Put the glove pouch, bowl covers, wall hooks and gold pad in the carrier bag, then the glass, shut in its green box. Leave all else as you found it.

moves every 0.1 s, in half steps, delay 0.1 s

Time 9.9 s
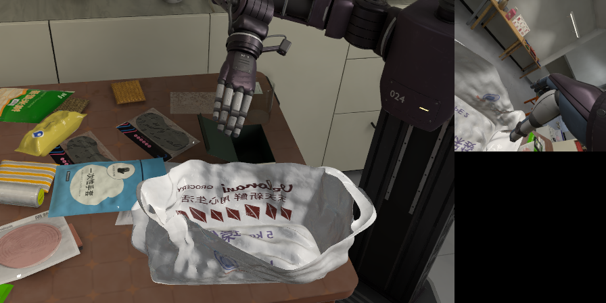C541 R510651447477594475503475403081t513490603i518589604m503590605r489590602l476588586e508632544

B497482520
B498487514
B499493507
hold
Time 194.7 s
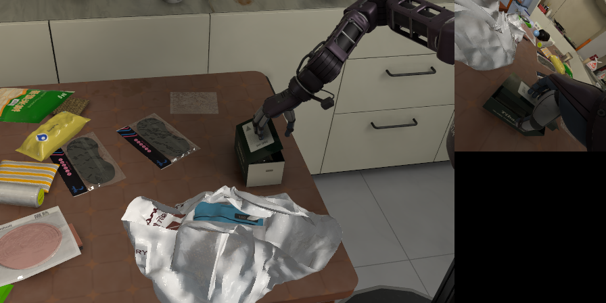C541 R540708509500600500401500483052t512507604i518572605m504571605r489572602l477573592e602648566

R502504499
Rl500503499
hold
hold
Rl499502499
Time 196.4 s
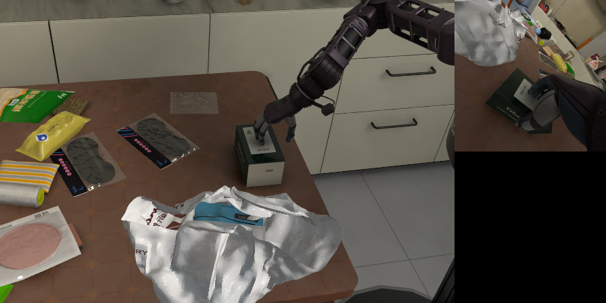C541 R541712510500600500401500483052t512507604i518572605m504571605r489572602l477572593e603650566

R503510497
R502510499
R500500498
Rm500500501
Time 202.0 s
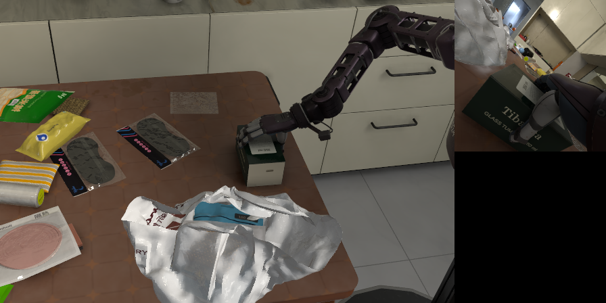C541 R532722511462592493409462483081t513488601i518596599m503592603r489595599l477590584e609663566

R500496498
R500490498
R500476498
R500462498t498522503i500488504r500496501
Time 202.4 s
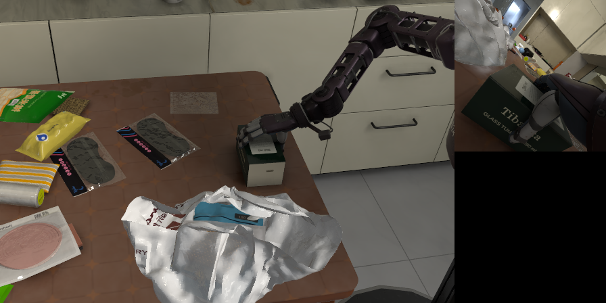C541 R532722511463593493409462483081t514487602i518595600m503591603r489594600l477590585e610663566

R502448499
R504438501500498500500
R506430508500494500500
R511426515500490500500
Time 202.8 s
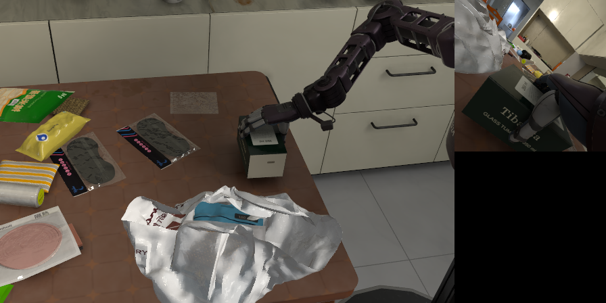C541 R533712512463592493409462482081t514488602i518595600m503591603r489594599l477590585e612657569

R516424527500484498500
R520422534503478497500t497520502i500486504r501497501
R523420541503476497500
R523418541501474496500t496519502m501491501
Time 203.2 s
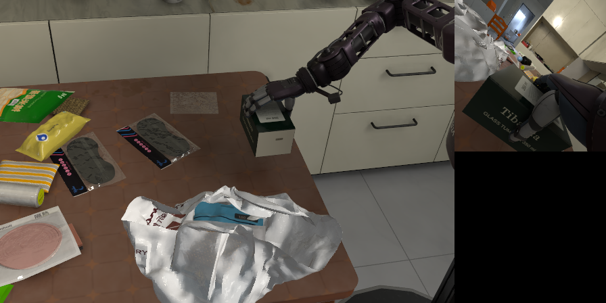C541 R536697517465593490411464471081t514489603i518596600m503591603r489594599l477589585e621646573

R523420541501476496500
R521424540500476498500
R518434534500480498500
R514446526500482498500
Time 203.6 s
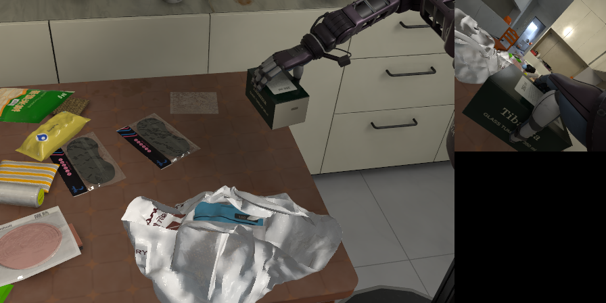C541 R540682526469594485417466457081t513489602i518595600m504591603r489594599l477589585e631640575

R510460517500486498500
R508474510
R505486503500496500500
hold
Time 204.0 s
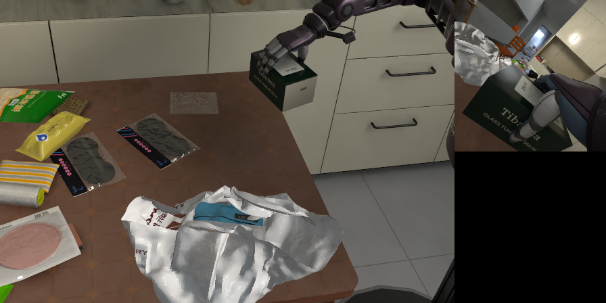C541 R542675529471594483420466451081t513489602i518595600m504591603r489594599l477589585e634640575

hold
Rt497518502m501491502r500496502
hold
hold
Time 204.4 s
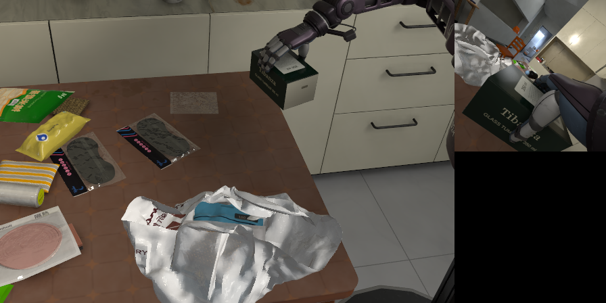C541 R542675530471594482420466450081t513489602i518595600m504591603r489595600l477589585e634640575

Rt497517502m500490502r500494502
R501498496
hold
hold
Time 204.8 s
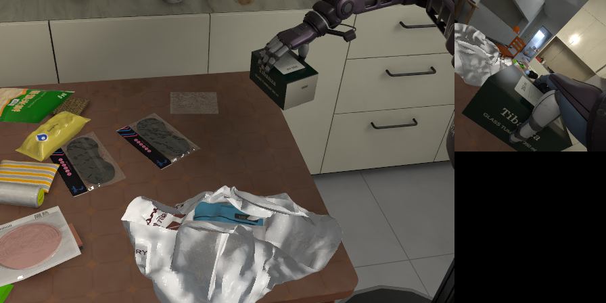C541 R542675529471594482420466450081t513488602i518595600m504591604r489594600l477589585e634640575

B500500503
B501499511
R501498496 B502499522
B502498535
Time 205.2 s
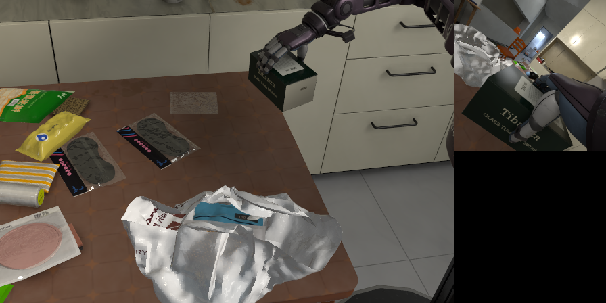C541 R540675526472594481422466448081t513488602i518595600m504591604r489594600l477589585e630640575

B503497546
B504497556
B505497563
B505496571
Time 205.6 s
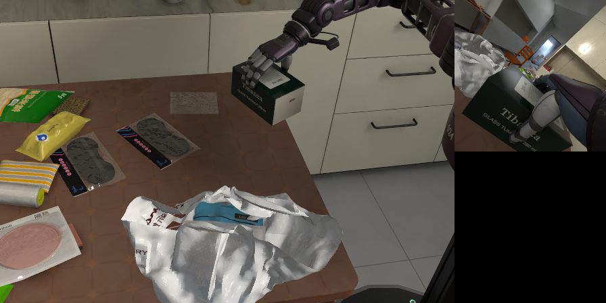C541 R529675509475594477431466436081t513488602i518595600m504591604r489594600l477589585e610640571

B505496576
B505496578
B505496578
B506495577
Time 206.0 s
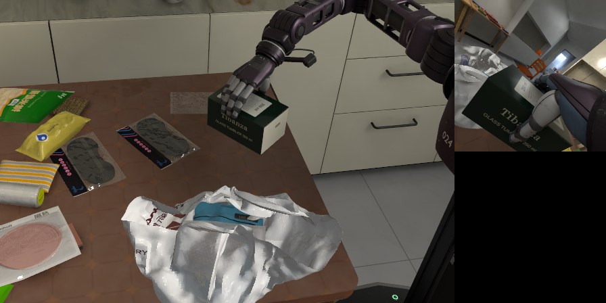C541 R517676482481594472447466422081t513488602i518595600m504591604r489594600l477589585e582640561

B506496575
Ri498486504m501489502r501495502 B505496569
B504497562
B504497555
